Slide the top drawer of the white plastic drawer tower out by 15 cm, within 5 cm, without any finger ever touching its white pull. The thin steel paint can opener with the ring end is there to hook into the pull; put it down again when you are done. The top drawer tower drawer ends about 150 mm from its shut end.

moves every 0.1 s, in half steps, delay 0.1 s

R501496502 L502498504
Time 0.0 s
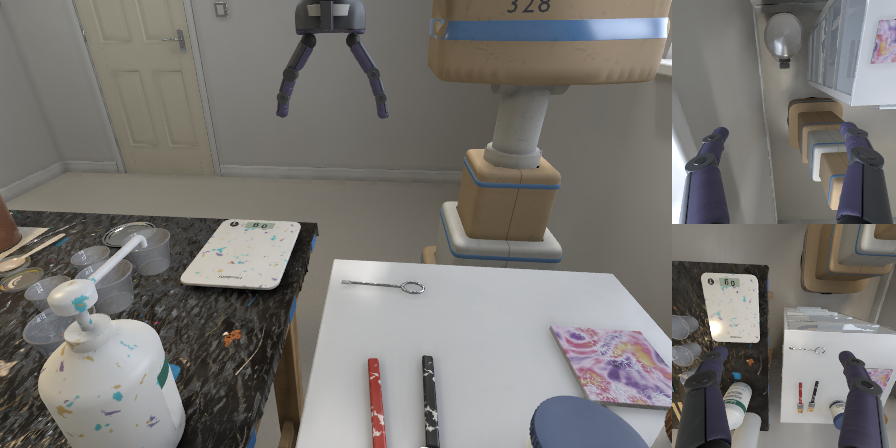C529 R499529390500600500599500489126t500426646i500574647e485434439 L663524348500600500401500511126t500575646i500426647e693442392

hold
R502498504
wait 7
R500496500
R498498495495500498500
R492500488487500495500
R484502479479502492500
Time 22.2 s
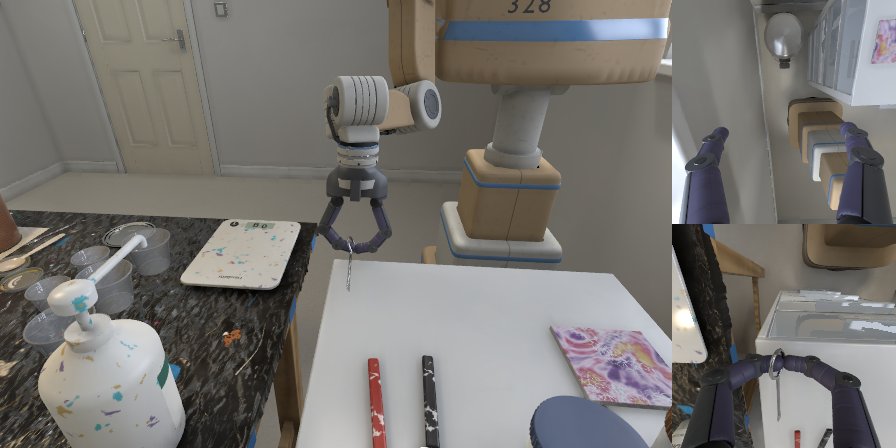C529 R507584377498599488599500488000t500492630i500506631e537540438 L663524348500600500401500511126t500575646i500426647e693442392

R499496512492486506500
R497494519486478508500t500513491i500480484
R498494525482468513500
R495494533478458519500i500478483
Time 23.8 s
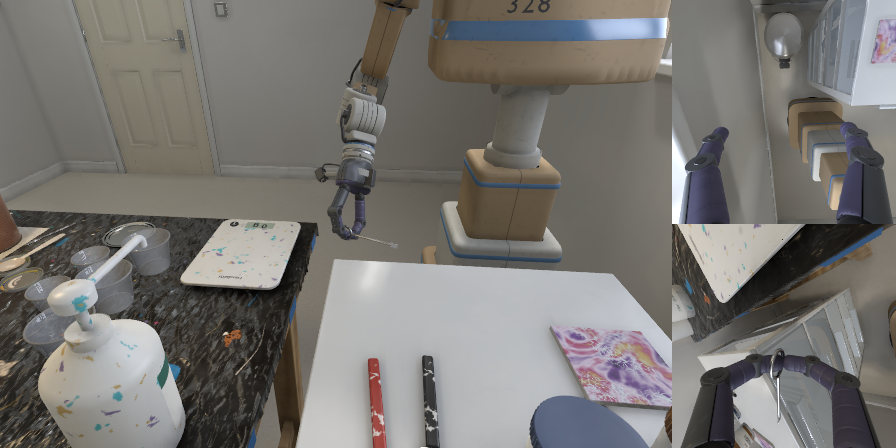C529 R503591396483579441549559564000t500492630i500506631e520541498 L663524348500600500401500511126t500575646i500426647e693443392

R499538492500496504500
R500528496
R501514497501498502500
hold
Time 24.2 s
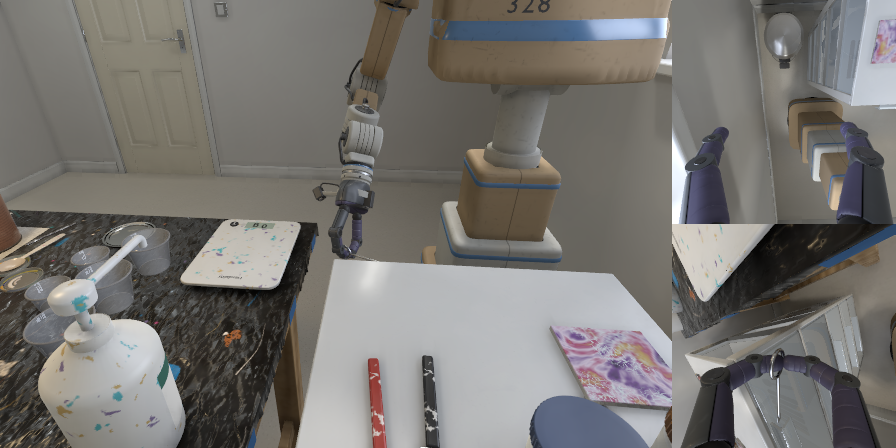C529 R502600394482578440543561566000t500492630i500506631e520542496 L663524348500600500401500511126t500575646i500426647e693443392

R500500500
hold
hold
R507498497e509504491
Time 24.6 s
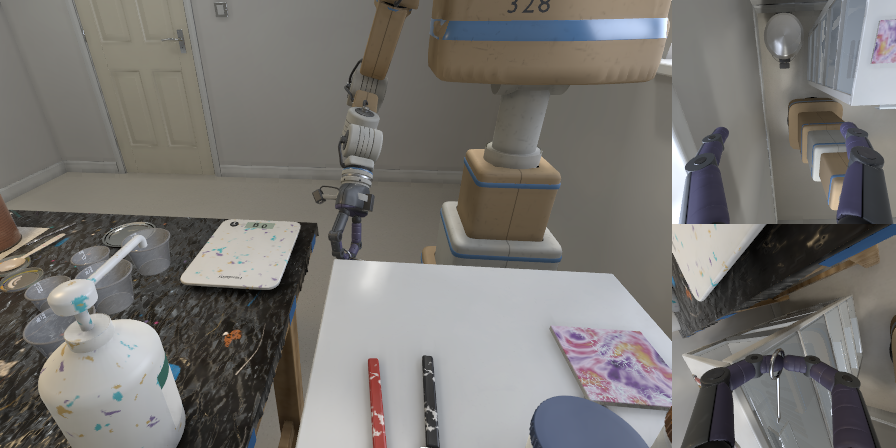C529 R502601394483578440542561567000t500492630i500506631e520542496 L663524348500600500401500511126t500575646i500426647e693443392

R514498492501498502500e512508488
R527498488e516508486
R536498488e520508487
R542498486e520508487
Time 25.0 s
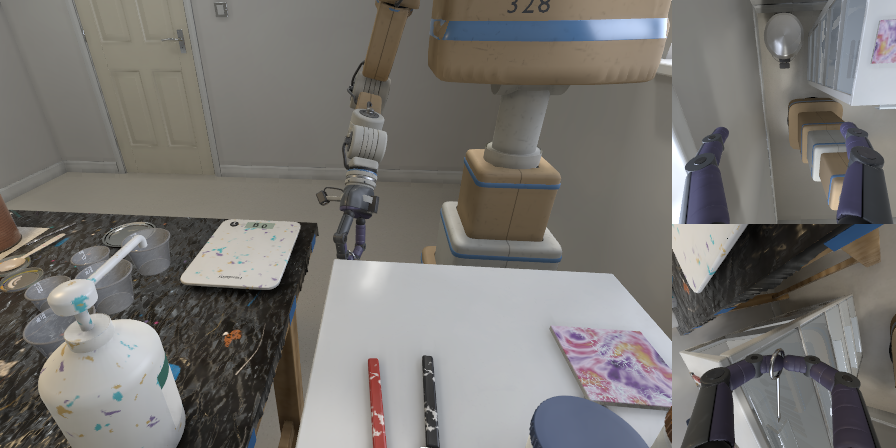C529 R506601392483578440541561568000t500492630i500506631e522543494 L663524348500600500401500511126t500575646i500426647e693443392

R540498487e509506485
R533496490e496504486
R524496494e493502490
R513498499
